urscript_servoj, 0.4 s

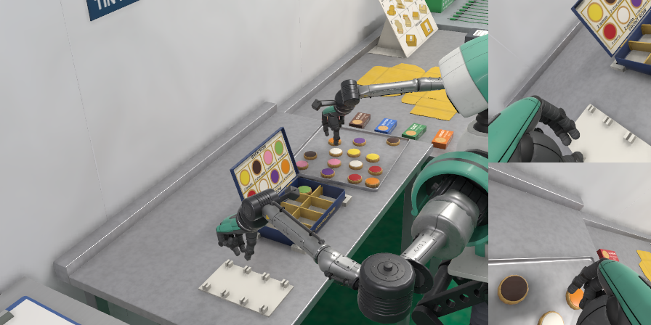R joints 84 57 -82 91 -132 78 -102, 601 -350 64, 0 0 -100, 77 -64 -1, 34, tips 15 13 124, 15 81 125, 6 43 74, -10 40 66, -21 39 59. L joints 38 87 -28 111 88 -57 2, 486 359 130, 0 -1 -100, -93 36 -1, 14, tips 15 -32 124, 23 -62 126, 7 -61 125, -10 -40 66, -21 -39 59. Torso joints 254. Base. Camera -230 1365 1089, 49 -71 -50, -84 -53 -7
servoj([1.4694, 0.9978, -1.4355, 1.5858, -2.3124, 1.3616, -1.7824]) # right
rq_move(164) # right
set_thumb([0.015, 0.013, 0.124]) # right
set_index([0.015, 0.081, 0.125]) # right
set_middle([0.006, 0.043, 0.074]) # right
set_ring([-0.010, 0.040, 0.066]) # right
set_little([-0.021, 0.039, 0.059]) # right
servoj([0.6597, 1.5212, -0.4882, 1.9458, 1.5348, -0.9892, 0.0396]) # left
rq_move(217) # left
set_thumb([0.015, -0.032, 0.124]) # left
set_index([0.023, -0.062, 0.126]) # left
set_middle([0.007, -0.061, 0.125]) # left
set_ring([-0.010, -0.040, 0.066]) # left
set_little([-0.021, -0.039, 0.059]) # left
set_torso([0.254])
set_base([0.000, 0.000, 0.0000])

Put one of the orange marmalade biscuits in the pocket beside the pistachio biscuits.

servoj([1.4419, 1.0242, -1.4298, 1.4254, -2.2908, 1.2197, -1.9113]) # right
set_index([0.015, 0.080, 0.125]) # right
set_little([-0.021, 0.039, 0.060]) # right
servoj([0.6594, 1.5219, -0.4884, 1.9453, 1.5357, -0.9887, 0.0387]) # left
rq_move(218) # left
set_index([0.023, -0.061, 0.126]) # left
set_middle([0.007, -0.062, 0.125]) # left
set_base([0.000, 0.000, 0.0002])
